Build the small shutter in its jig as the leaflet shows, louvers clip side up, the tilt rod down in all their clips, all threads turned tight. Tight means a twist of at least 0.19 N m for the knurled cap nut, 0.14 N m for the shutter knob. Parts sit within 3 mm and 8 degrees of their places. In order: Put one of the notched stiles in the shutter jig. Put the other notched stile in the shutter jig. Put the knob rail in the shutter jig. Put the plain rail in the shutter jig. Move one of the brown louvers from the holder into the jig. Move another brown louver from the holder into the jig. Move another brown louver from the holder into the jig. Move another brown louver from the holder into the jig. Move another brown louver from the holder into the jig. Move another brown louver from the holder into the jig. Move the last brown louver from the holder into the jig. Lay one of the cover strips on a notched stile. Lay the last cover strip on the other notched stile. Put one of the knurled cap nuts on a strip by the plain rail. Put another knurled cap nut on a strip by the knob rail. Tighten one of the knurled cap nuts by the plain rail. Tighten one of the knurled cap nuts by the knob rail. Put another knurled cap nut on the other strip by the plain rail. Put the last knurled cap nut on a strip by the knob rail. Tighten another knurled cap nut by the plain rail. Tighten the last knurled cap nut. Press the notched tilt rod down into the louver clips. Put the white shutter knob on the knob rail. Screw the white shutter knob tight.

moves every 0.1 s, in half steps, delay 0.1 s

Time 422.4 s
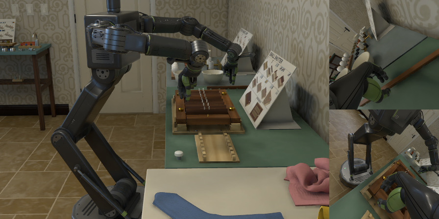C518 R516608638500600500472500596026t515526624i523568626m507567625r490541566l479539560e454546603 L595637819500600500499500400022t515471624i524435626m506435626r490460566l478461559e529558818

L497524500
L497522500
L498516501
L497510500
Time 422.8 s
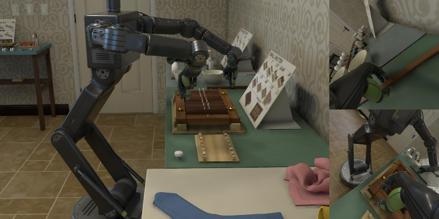C518 R516608638500600500472500596026t515526624i523568626m507567625r490541566l479539560e454546603 L595643819500600500499500400022t515471624i524435626m506435626r490460566l478461559e530561816

L498502494
L498498491
L498498488
L497498487
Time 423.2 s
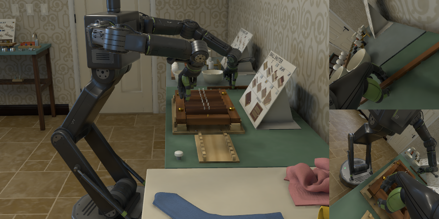C518 R516608638500600500472500596026t515526624i523568626m507567625r490541566l479539560e454546603 L595644818500600500499500400022t515471624i524435626m506435626r490460566l478461559e530561816

L497498487
L497498487
L497498487
L497498487
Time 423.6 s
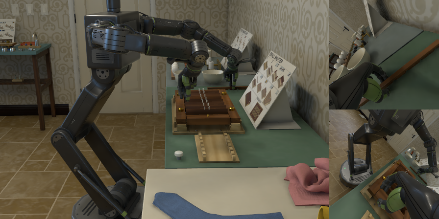C518 R516608638500600500472500596026t515526624i523568626m507567625r490541566l479539560e454546603 L595644815500600500499500400022t515471624i524435626m506435626r490460566l478461559e530561815

L498496488
L498496488
L498494491
L499492498
